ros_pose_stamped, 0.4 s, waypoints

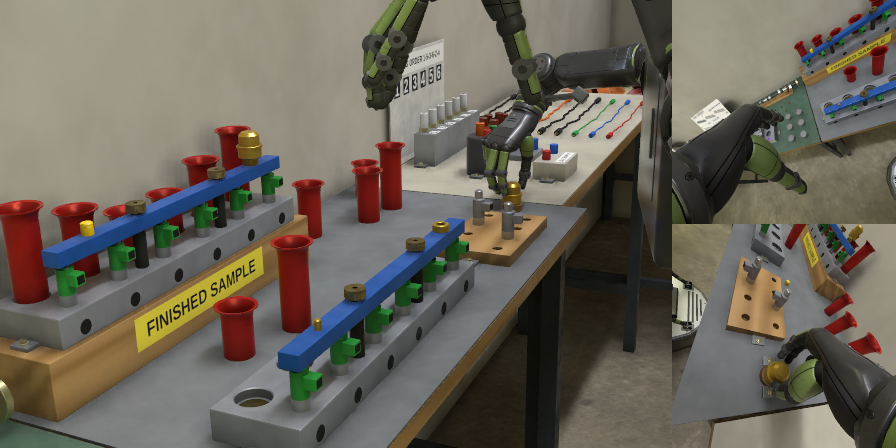R 287 -591 50, -1 1 -100, 63 77 0, 38, tips 15 20 124, 23 73 126, 6 73 126, -10 41 66, -22 39 59. L 280 381 396, 0 0 -100, -100 0 0, 96, tips 15 12 123, 21 -106 124, 4 -106 125, -13 -107 122, -28 -104 102. Base. Camera 197 1100 519, 24 -92 -30, -97 -24 -4
right_pose: {position: {x: 0.2873, y: -0.5906, z: 0.0497}, orientation: {x: -0.336, y: -0.942, z: -0.003, w: 0.004}}
right_gripper: {position: 0.0378}
right_thumb: {thumb_x: 0.0153, thumb_y: 0.0204, thumb_z: 0.1243}
right_index: {index_x: 0.0233, index_y: 0.0733, index_z: 0.1256}
right_middle: {middle_x: 0.0060, middle_y: 0.0731, middle_z: 0.1258}
right_ring: {ring_x: -0.0100, ring_y: 0.0407, ring_z: 0.0656}
right_little: {little_x: -0.0216, little_y: 0.0387, little_z: 0.0595}
left_pose: {position: {x: 0.2801, y: 0.3805, z: 0.3963}, orientation: {x: 0.707, y: -0.707, z: 0.000, w: 0.000}}
left_gripper: {position: 0.0960}
left_thumb: {thumb_x: 0.0151, thumb_y: 0.0120, thumb_z: 0.1231}
left_index: {index_x: 0.0211, index_y: -0.1057, index_z: 0.1242}
left_middle: {middle_x: 0.0040, middle_y: -0.1062, middle_z: 0.1253}
left_ring: {ring_x: -0.0125, ring_y: -0.1069, ring_z: 0.1215}
left_little: {little_x: -0.0281, little_y: -0.1044, little_z: 0.1022}
base: {forward: 0.0000, left: 0.0000, turn_left: 0.000}

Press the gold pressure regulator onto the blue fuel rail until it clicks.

right_pose: {position: {x: 0.2882, y: -0.5904, z: 0.0478}, orientation: {x: -0.335, y: -0.942, z: -0.003, w: 0.002}}
right_gripper: {position: 0.0262}
right_thumb: {thumb_x: 0.0152, thumb_y: 0.0222, thumb_z: 0.1243}
right_index: {index_x: 0.0233, index_y: 0.0644, index_z: 0.1256}
right_middle: {middle_x: 0.0060, middle_y: 0.0638, middle_z: 0.1258}
right_ring: {ring_x: -0.0100, ring_y: 0.0408, ring_z: 0.0656}
right_little: {little_x: -0.0213, little_y: 0.0386, little_z: 0.0595}
left_pose: {position: {x: 0.2804, y: 0.3815, z: 0.3959}, orientation: {x: 0.707, y: -0.707, z: 0.000, w: 0.000}}
base: {forward: 0.0000, left: 0.0002, turn_left: 0.000}
